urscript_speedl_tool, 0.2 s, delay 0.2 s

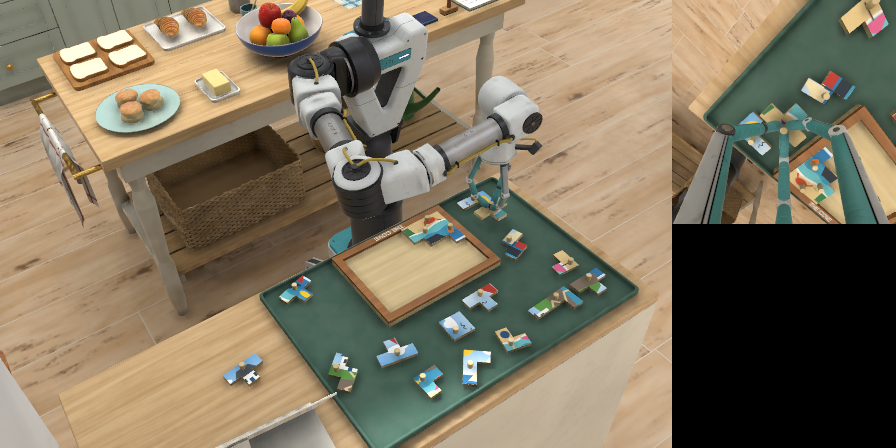R 284 1130 1231, 0 100 0, -65 0 -76, 6, tips 0 -10 199, 8 5 199, -9 5 199. Base. Camera 1193, -5 69 72, 100 7 0

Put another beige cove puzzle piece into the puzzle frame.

speedl(in_tool([-0.155, 0.245, -0.005, -0.03, -0.03, 0.07]), a=5)
rq_move(255)
set_thumb([0.000, 0.000, 0.000])
set_index([0.000, 0.000, 0.000])
set_middle([0.000, 0.000, 0.000])
set_base([0.000, 0.000, 0.00])
